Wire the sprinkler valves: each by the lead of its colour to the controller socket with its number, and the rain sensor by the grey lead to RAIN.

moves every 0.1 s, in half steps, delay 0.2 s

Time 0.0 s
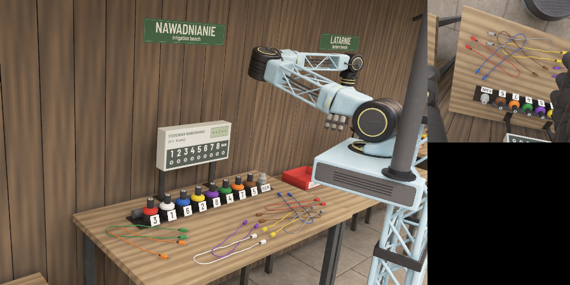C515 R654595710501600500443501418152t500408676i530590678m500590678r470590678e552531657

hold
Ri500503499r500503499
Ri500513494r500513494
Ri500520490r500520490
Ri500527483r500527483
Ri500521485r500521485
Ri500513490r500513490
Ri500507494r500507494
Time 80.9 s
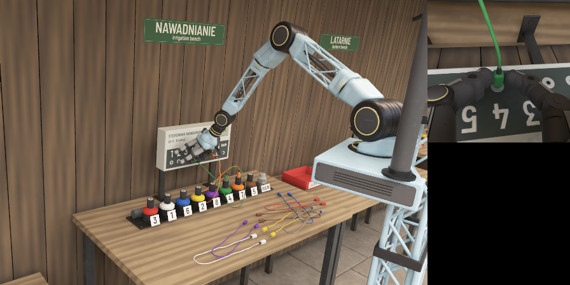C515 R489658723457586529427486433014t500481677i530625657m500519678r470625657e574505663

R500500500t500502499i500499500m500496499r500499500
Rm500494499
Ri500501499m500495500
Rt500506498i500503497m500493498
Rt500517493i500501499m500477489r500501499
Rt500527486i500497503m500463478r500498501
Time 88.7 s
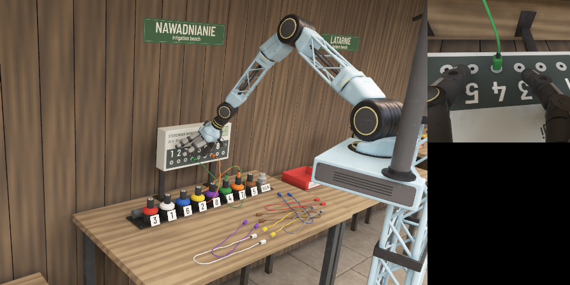C515 R491649723456585528430487430062t500451683i530626655m500536685r470624658e581498663

Rt500502496i500498502m500501497r500501499
R507482495t500481495m500515489
R516460486t500483496m500513485
R537458470498504499500t500491497m500505482
R560478448496510498500t500502498m500497487
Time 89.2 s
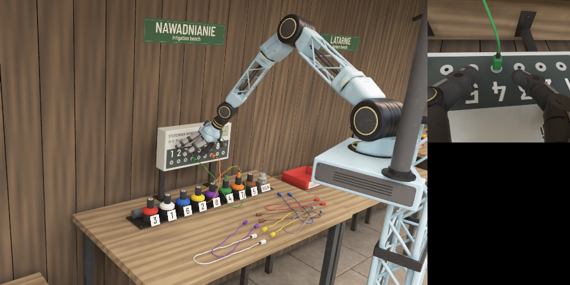C515 R492647722456585528430487430058t500452678i530625657m500533676r470623659e582495662

R572512434493520496500t500508494m500493493
R572534429490528493500t500510490m500491498
R569552430489534492500t500511485m500494499
R567558434491538491500t500510487m500495500
R568562436491542491500t500510491m500496500
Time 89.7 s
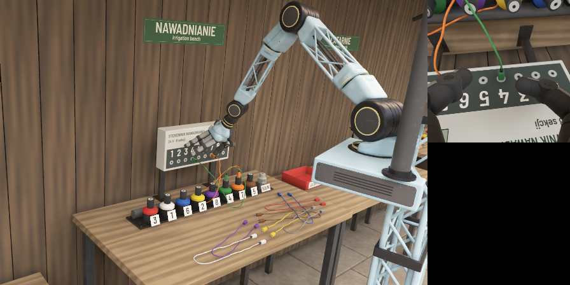C515 R505646710461587529421485440051t500455671i530625657m500529660r470622659e578486651

R563560436492542489500t500508496
R562562438494544490500t500506499
R562564438497546489500t500505501
R564568435498548490500t500503501
R565570433500550491500t500504499i500498502m500495498r500501499e410562423
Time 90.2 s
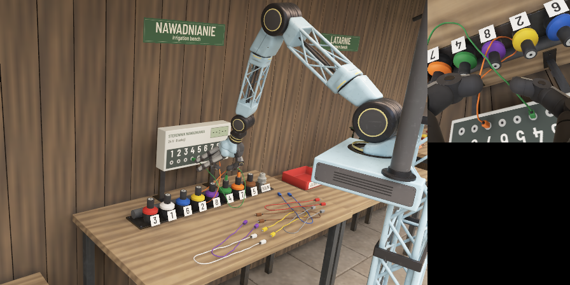C515 R524662693480592534404488476030t500470657i530624657m500523660r470622659e554491631

R573574430501554489500t500502500i500501500m500501500r500502498
R575578427504556488500r500504497
R574582424507554490500t500501501m500502501
R573588428511552492500r500502498
R571594436511550492500t500501500
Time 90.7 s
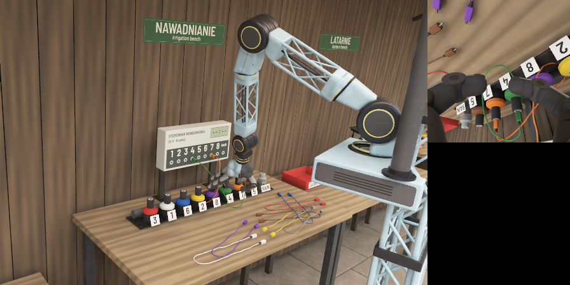C515 R543680676503592538402495521026t500473658i530625657m500523660r470623658e532509611

R551594455513544493500
R516586486512536495500
R487572516509526496500
R470550534506518497500
R471530532504510497500
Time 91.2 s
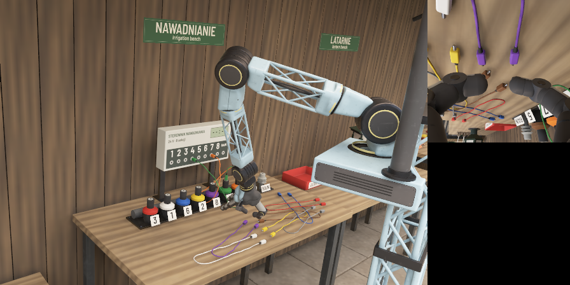C515 R555702666523588542417495556025t500474658i530624658m500523660r470624657e517540591

R482512517503504499500
hold
hold
hold
R501514503500502500500
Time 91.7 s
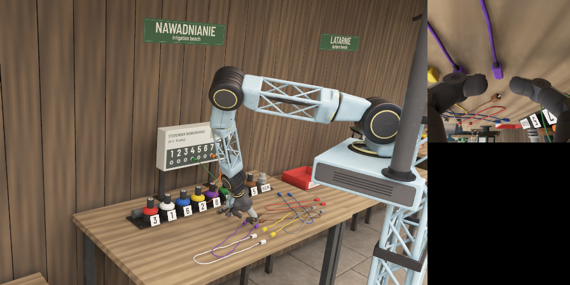C515 R550708671527587542421495561025t500474658i530624658m500523660r470624657e515548587

R501526503500506500500
R503526504
R499516502
hold
R501504498
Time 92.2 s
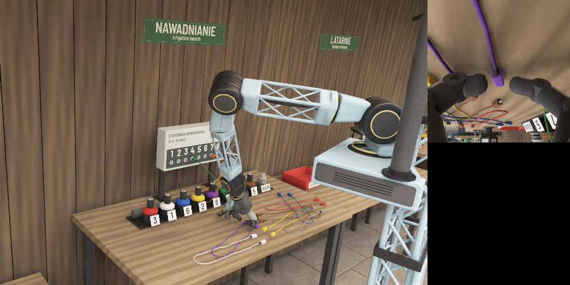C515 R550712672528586542423495563025t500474658i530624658m500523660r470624657e515553587

Ri500498501
hold
Ri500498502
Rt500503500i500503497m500496500
Rt500505500i500503497m500495500
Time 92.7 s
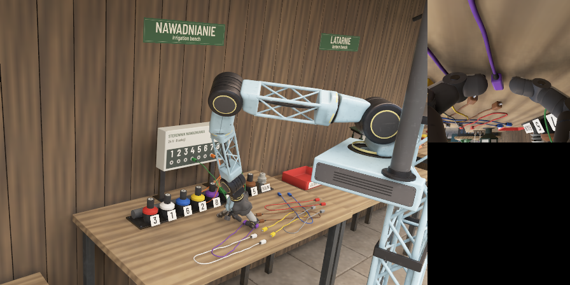C515 R550712672528587542423494563025t500474658i530622660m500523660r470624657e515552587

Rm500495500
Rt500504500m500495500
Rt500503500m500495500
Rt500503500m500495500
Rt500504500m500495500
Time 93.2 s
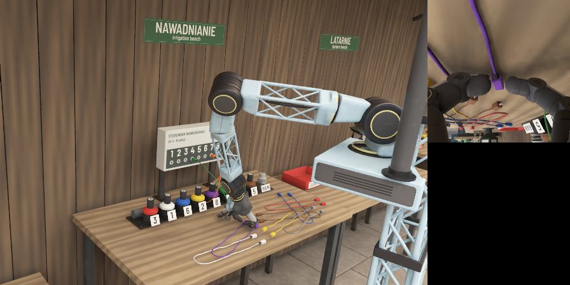C515 R550713671527587542423494563014t500479658i530622659m500517660r470624657e515553588

Rt500502498m500495497
Rt500508494i500499501m500485490r500495505
Rt500515490i500496504m500476483r500493506
R502496501t500516490i500492507m500474482r500493506
R502488501t500517490i500490508m500473482r500492506
